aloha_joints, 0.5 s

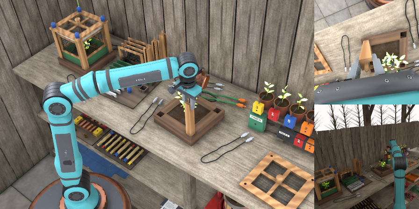R joints 43 1 85 0 94 -39, 505 -406 1092, 1 0 -100, 7 100 0, 30. Base. Camera -479 -1197 2298, 51 52 -69, 65 -76 -9
[0.742, 0.015, 1.485, 0.003, 1.634, -0.675, 0.27, 0.000, 0.000, 0.000]

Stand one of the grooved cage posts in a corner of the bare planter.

[0.742, 0.017, 1.487, 0.003, 1.635, -0.675, 0.41, 0.000, 0.000, 0.000]
